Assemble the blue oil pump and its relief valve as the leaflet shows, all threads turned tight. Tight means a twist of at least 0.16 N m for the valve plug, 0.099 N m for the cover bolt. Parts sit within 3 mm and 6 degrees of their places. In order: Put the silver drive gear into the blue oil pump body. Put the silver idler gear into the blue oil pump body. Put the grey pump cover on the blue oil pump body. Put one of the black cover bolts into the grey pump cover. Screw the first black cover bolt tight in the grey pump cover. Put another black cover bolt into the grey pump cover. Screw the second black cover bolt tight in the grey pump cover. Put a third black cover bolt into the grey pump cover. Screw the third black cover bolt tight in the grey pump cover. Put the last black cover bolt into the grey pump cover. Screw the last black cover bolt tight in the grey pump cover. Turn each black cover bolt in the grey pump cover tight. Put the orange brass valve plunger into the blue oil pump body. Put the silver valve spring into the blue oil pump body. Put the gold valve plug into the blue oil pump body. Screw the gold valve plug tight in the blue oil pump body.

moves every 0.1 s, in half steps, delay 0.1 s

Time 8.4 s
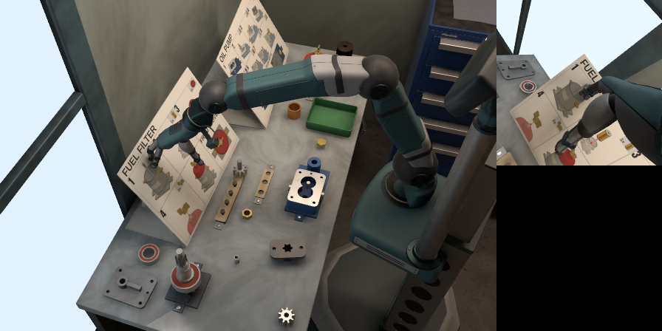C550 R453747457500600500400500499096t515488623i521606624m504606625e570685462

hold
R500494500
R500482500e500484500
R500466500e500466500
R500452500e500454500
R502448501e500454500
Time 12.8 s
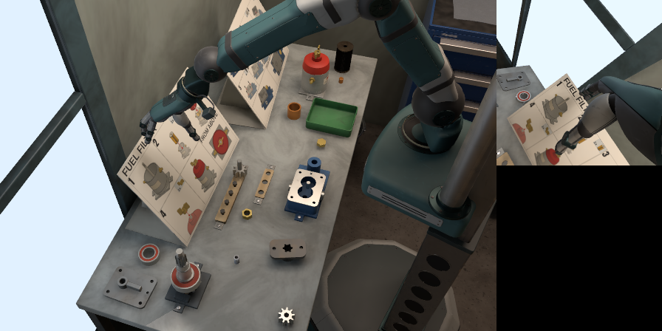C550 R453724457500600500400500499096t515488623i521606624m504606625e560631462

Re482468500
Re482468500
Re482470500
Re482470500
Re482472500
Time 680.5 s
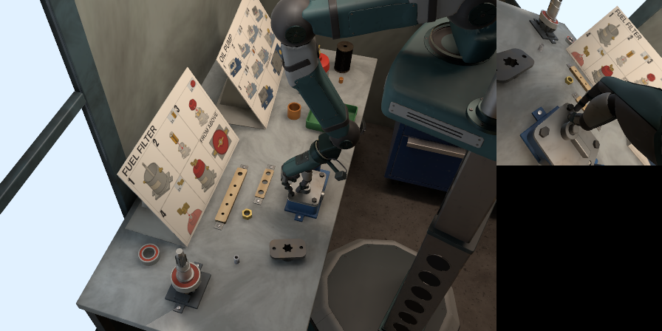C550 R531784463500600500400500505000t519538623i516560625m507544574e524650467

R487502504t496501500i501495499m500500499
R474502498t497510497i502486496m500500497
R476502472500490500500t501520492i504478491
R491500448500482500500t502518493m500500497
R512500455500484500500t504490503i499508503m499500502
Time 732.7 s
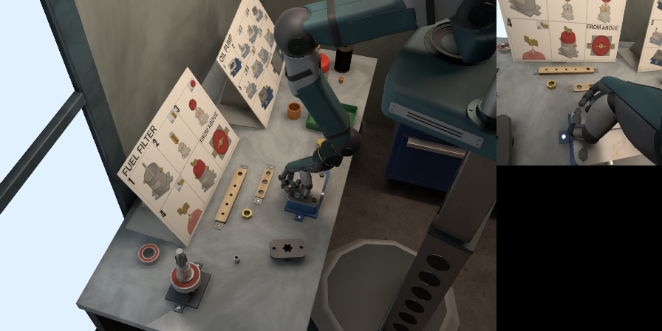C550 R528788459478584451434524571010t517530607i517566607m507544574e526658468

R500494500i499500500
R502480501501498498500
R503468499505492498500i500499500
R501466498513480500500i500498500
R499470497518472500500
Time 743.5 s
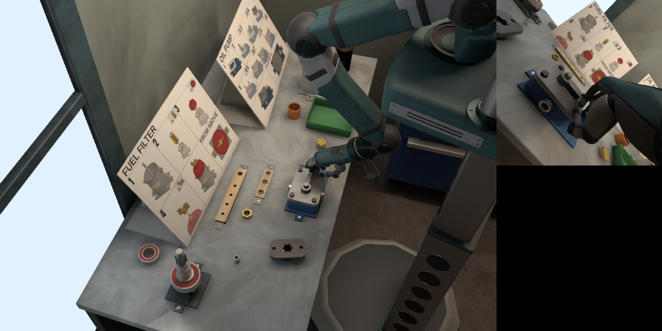C550 R551788477484598513403482517007t517531606i518563608m507543574e534672485

R500502500
R503506499
hold
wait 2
Rt501505500i501495500
hold
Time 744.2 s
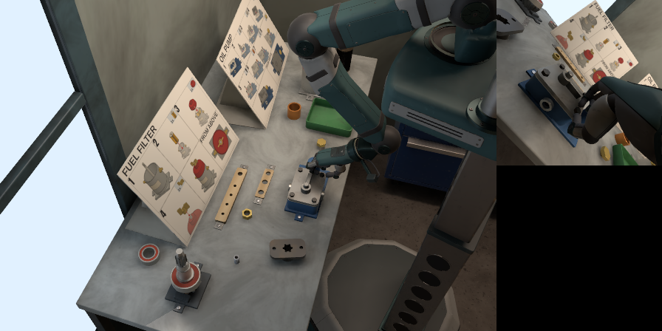C550 R551789477484598513403482517007t517531606i518563608m507543574e534673485

Rt500504500i500495500
R500500500i500501500
Rt500501498i501496498
Rt501509494i502488493m500500498
Rt503516489i504482488m500500497
Rt503518489i505481487m500500497
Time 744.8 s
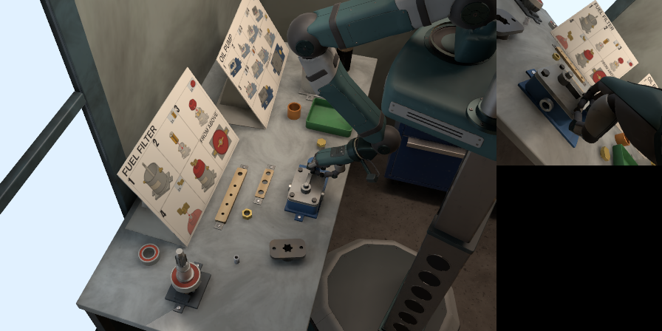C550 R551789477484598513403482517001t518535606i518560608m507543573e534673485

Rt502518490i504481489m500500497
Rt503519489i505479487m500500497
Rt503519488m500500497
Rm500500497
Rm500500497
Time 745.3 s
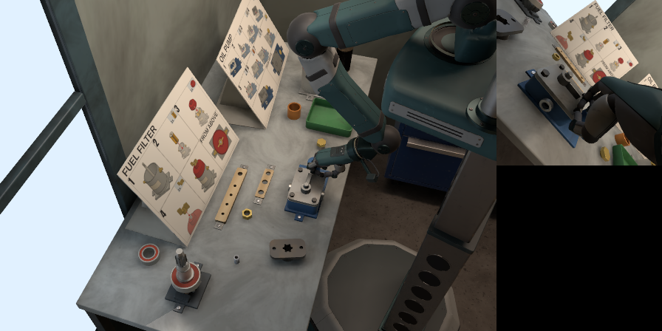C550 R551789477484598513403482517001t518535606i518559608m507543567e534672485

R502502501495504497500
R502502501487514495500m500500497
R502502501480522492500
R502504501476526490500
R502504501474528489500t503520487i505480486m500502499
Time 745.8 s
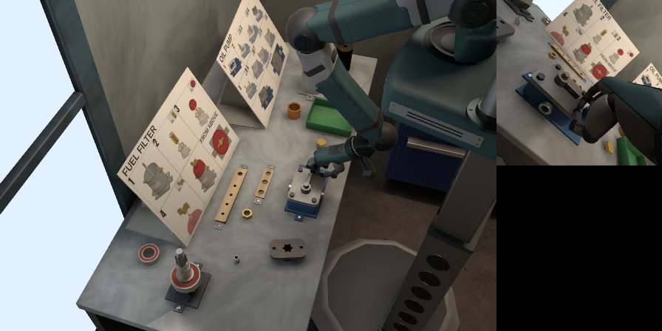C550 R551789477490599502405490531001t517535607i518559608m507543563e533669487

R502504501475530492500
R504504502475530496500
R504504502478532502500
R505504503480532508500
R506506501480532512500
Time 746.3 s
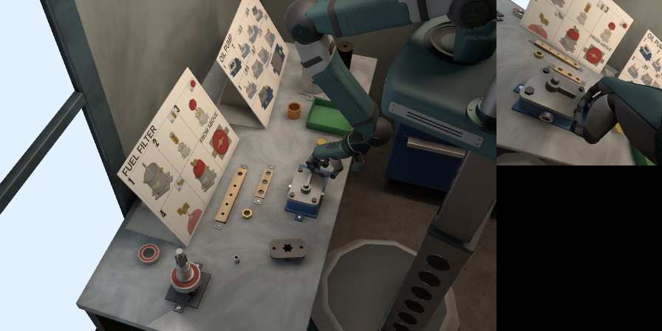C550 R551789477489598484417499555003t515534607i518559608m507545563e533666490

R506506501482530513500
R506506501485526512500
R504504500489518508500
hold
hold
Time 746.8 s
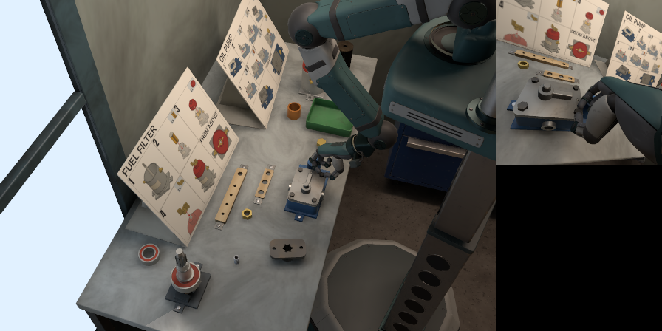C550 R551789477477595477428500569002t514535607i518559608m507545563e535670490

hold
R500500500500500500500t507521486i504480487
hold
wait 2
Rt505513492i502487493
Rt501502499i500497499
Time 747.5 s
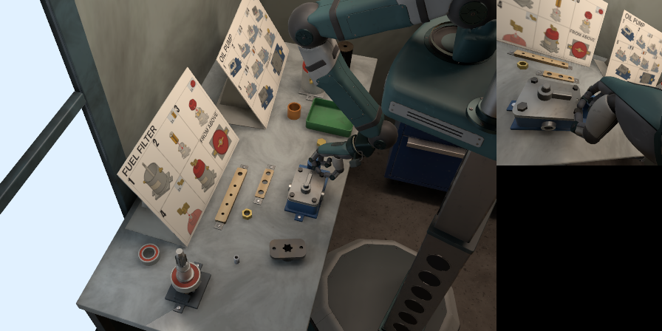C550 R551789477477594476428500569002t514535607i519559608m507545563e535670491

Rt500498500i500501500
Rt500496501i499504500
Rt500495500i500505500
hold
Rt501499500i499502500m500499505
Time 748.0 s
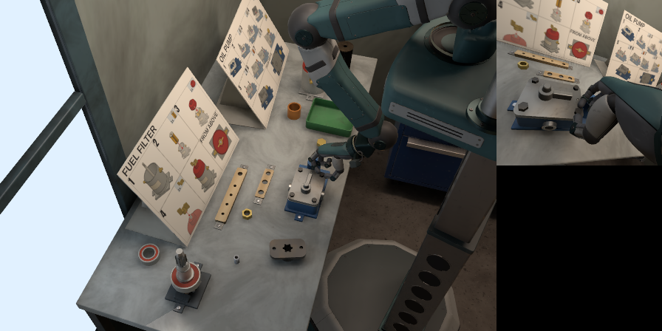C550 R551789476477595477428500569007t514531607i519562608m507545563e535670490

Rt502500500m500498507
Rt502500500m500498507
Rm499500506
Rt501500500m499500504
Rm500500503
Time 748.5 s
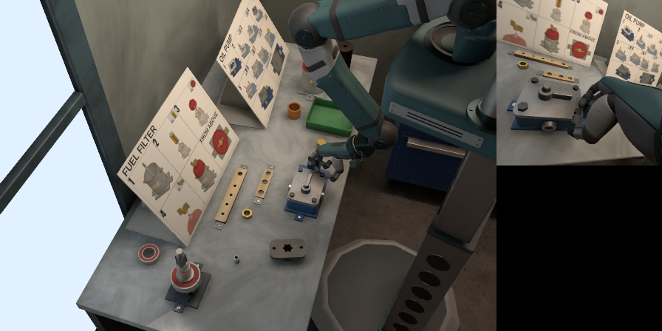C550 R551789477477595477428500569009t517530607i518564608m506543572e535670491

R500494500m500500502
R503482499
R503470499503496499500
R500462500507488495500
R498460499514480491500
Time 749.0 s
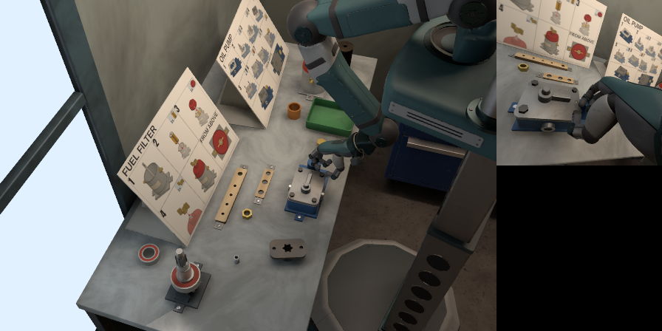C550 R551784477478595478427499568009t517530607i518564608m506543574e533665491

R498458499516476490500
R499460497514476489500
R499466497511480492500
R499476497507486495500
R498490499504492497500
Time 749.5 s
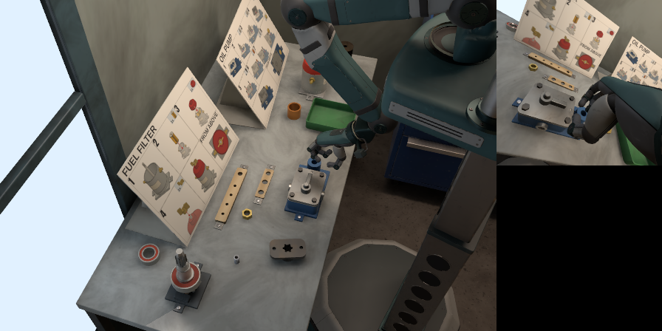C550 R551775477489598486415498553009t517530607i518565608m506543574e530655490

hold
R500500500
hold
R500502500504496502500t501501499i500498499
R500512500510488503500t501504498i501496498m500500498
R500520500519478503500t500501499i500499499m500501500
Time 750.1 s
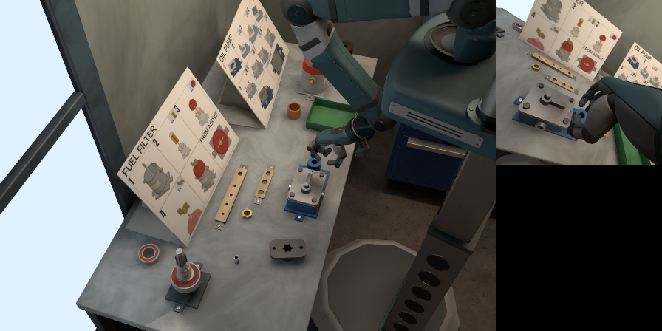C550 R551774477490599488414498550008t517530607i518564608m506543574e530655490

R501526498523474503500t500500501i500500501m500500501
R501528498525472504500m500500501
R501530498527472505500
R501528498527472505500t500499500
R501528498526474507500
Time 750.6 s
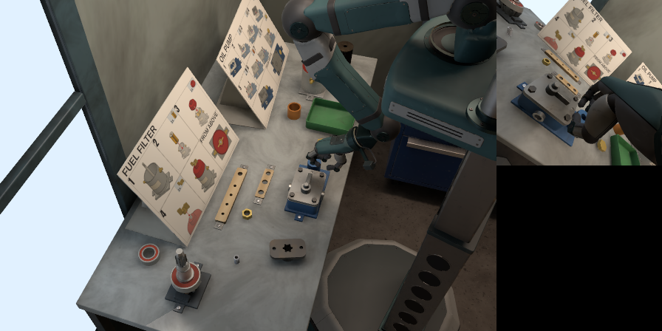C550 R551781477488599505405487528007t518531607i518563608m506543574e532664487

R501526498521480504500
R501526498512488502500
R500522500
R500514500
hold
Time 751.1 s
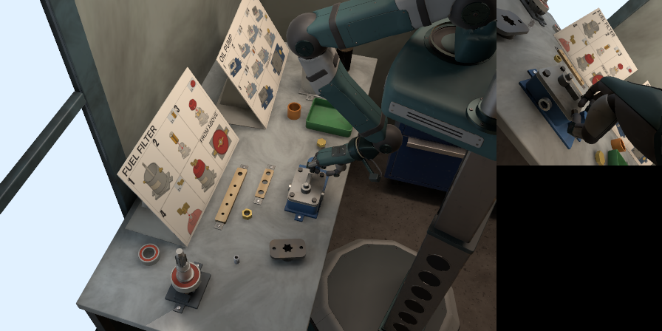C550 R551788477483597518402481511007t518531607i518563608m506543574e534673484

hold
R500502500
R500506500
hold
hold
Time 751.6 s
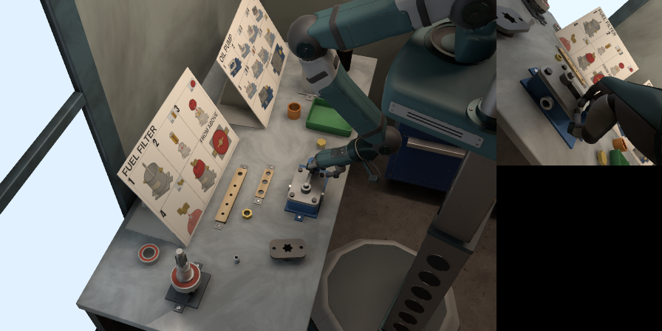C550 R551789477483597517403481512007t518531607i518563608m506543574e535674484

hold
Rt500505500i500495500
hold
Ri501494500
Ri500499500
Rt500500498i501496497
Rt501508494i502488493m500500498
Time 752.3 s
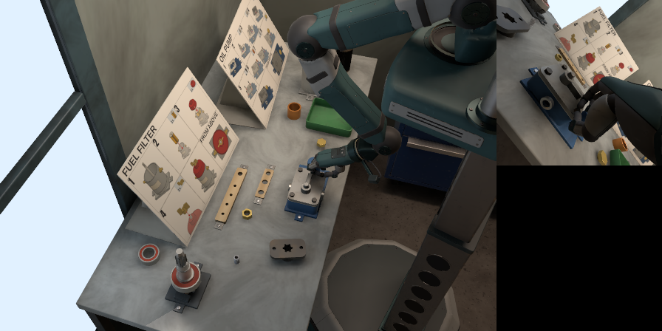C550 R551789477483597517403481512001t518535606i518559608m506543574e535673484

Rt502513492i503485491m500500497
R503500499i503485491m500500497
Rt502515492i504483490m500500497
Rt502516491m500500497
Ri504482489m500500497
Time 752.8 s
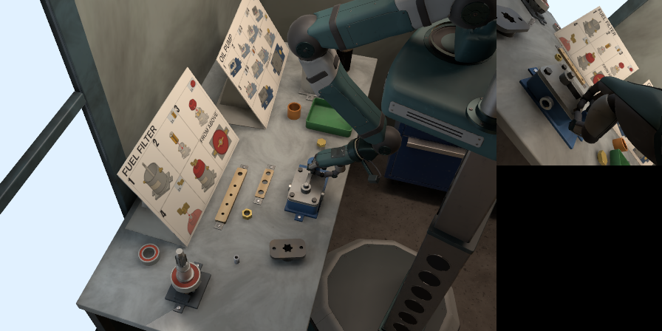C550 R551789477483597517403481512001t517535606i518559608m506543569e535673484

Rt502517490i504482488m500500497
hold
R503502499496504498500t502518489i504481487m500500497
R502502501488510496500
R502502501482518495500t503519488i505480486m500501498
R504502502479522493500
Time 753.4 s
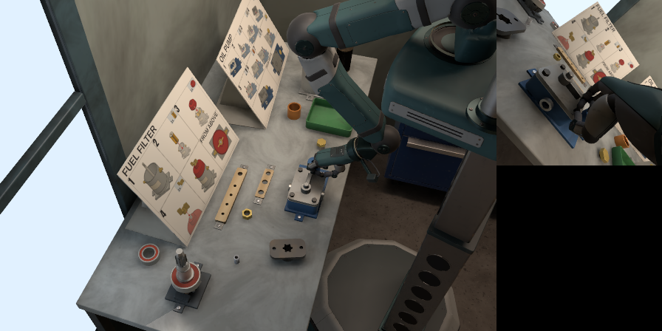C550 R551789477486598512403484519001t517535606i519559608m506544564e534672485

R504502502477524493500
R504504502477526493500t504520487i505479486m500501499
R504504502476526494500
R504504502478528495500
R504504502477528497500
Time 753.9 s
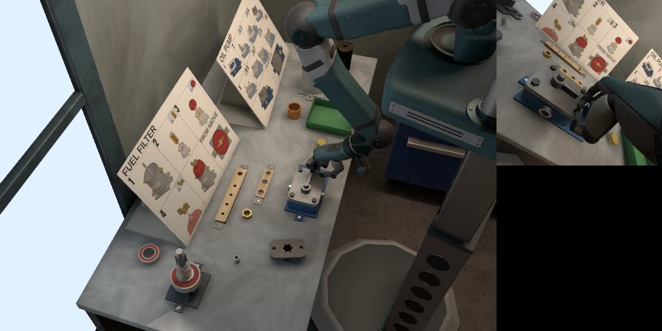C550 R551789477491600496408494540002t516535607i518559608m506545563e533668488

R505504503479528501500
R506504501482526504500
R506504501486522506500
R506504501489516503500
hold
